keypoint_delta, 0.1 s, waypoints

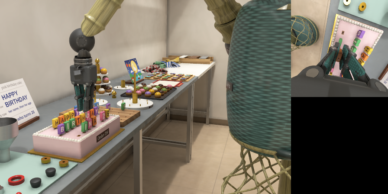R -219 281 1034, -1 100 1, -93 -1 36, 11. Base. Camera 447, 0 23 97, 100 0 0

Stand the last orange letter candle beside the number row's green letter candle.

R491500478489501503509501496 B501500500
